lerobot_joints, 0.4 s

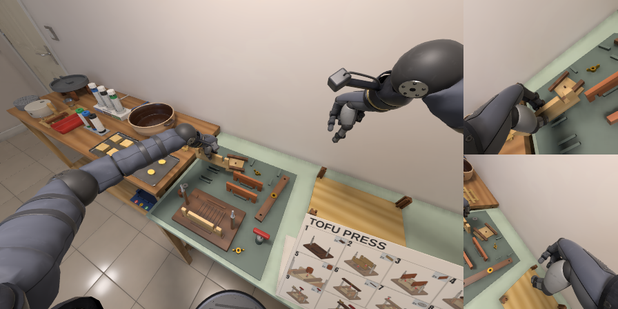R joints 87 56 -63 119 67 -94 58, 514 -220 1223, 0 0 -100, 100 0 0, 17, tips 15 24 124, 15 69 125, 6 43 74, -10 40 66, -22 39 60. L joints 59 35 -69 81 50 -53 25, 651 151 949, 1 0 -100, -93 38 -1, 5, tips 15 -36 125, 24 -57 125, 7 -56 126, -10 -40 61, -21 -40 55. Torso joints 802. Base. Camera 130 8 1514, 69 7 -72, 10 -99 0
{"right_j1.pos": 86.8, "right_j2.pos": 55.6, "right_j3.pos": -63.4, "right_j4.pos": 119.2, "right_j5.pos": 67.4, "right_j6.pos": -93.6, "right_j7.pos": 57.8, "right_grip.pos": 17, "right_thumb_x.pos": 15.0, "right_thumb_y.pos": 24.5, "right_thumb_z.pos": 124.2, "right_index_x.pos": 15.0, "right_index_y.pos": 68.6, "right_index_z.pos": 125.5, "right_middle_x.pos": 6.5, "right_middle_y.pos": 43.4, "right_middle_z.pos": 74.3, "right_ring_x.pos": -9.7, "right_ring_y.pos": 40.1, "right_ring_z.pos": 65.9, "right_little_x.pos": -21.6, "right_little_y.pos": 39.2, "right_little_z.pos": 60.0, "left_j1.pos": 58.7, "left_j2.pos": 34.6, "left_j3.pos": -68.6, "left_j4.pos": 80.8, "left_j5.pos": 49.8, "left_j6.pos": -53.3, "left_j7.pos": 24.7, "left_grip.pos": 6, "left_thumb_x.pos": 15.5, "left_thumb_y.pos": -36.2, "left_thumb_z.pos": 124.9, "left_index_x.pos": 23.8, "left_index_y.pos": -56.8, "left_index_z.pos": 125.4, "left_middle_x.pos": 7.1, "left_middle_y.pos": -56.1, "left_middle_z.pos": 125.8, "left_ring_x.pos": -9.7, "left_ring_y.pos": -40.0, "left_ring_z.pos": 61.0, "left_little_x.pos": -20.9, "left_little_y.pos": -39.6, "left_little_z.pos": 54.9, "t1.pos": 802.0, "forward.pos": 0.0, "left.pos": 0.0, "turn_left.pos": 0.0}

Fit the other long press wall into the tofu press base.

{"right_j1.pos": 86.8, "right_j2.pos": 55.6, "right_j3.pos": -63.3, "right_j4.pos": 119.2, "right_j5.pos": 67.4, "right_j6.pos": -93.6, "right_j7.pos": 57.8, "right_grip.pos": 17, "right_thumb_x.pos": 15.3, "right_thumb_y.pos": 24.6, "right_thumb_z.pos": 123.9, "right_index_x.pos": 15.5, "right_index_y.pos": 69.3, "right_index_z.pos": 125.2, "right_middle_x.pos": 6.6, "right_middle_y.pos": 43.4, "right_middle_z.pos": 74.8, "right_ring_x.pos": -10.4, "right_ring_y.pos": 40.2, "right_ring_z.pos": 65.7, "right_little_x.pos": -21.4, "right_little_y.pos": 39.2, "right_little_z.pos": 60.1, "left_j1.pos": 53.3, "left_j2.pos": 41.8, "left_j3.pos": -71.0, "left_j4.pos": 103.3, "left_j5.pos": 38.7, "left_j6.pos": -60.2, "left_j7.pos": 40.7, "left_grip.pos": 0, "left_thumb_x.pos": 16.8, "left_thumb_y.pos": -50.7, "left_thumb_z.pos": 119.9, "left_index_x.pos": 22.2, "left_index_y.pos": -51.3, "left_index_z.pos": 123.3, "left_middle_x.pos": 6.2, "left_middle_y.pos": -48.4, "left_middle_z.pos": 122.4, "left_ring_x.pos": -9.7, "left_ring_y.pos": -40.5, "left_ring_z.pos": 58.3, "left_little_x.pos": -20.9, "left_little_y.pos": -40.2, "left_little_z.pos": 53.2, "t1.pos": 801.3, "forward.pos": -0.2, "left.pos": 0.0, "turn_left.pos": 0.0}
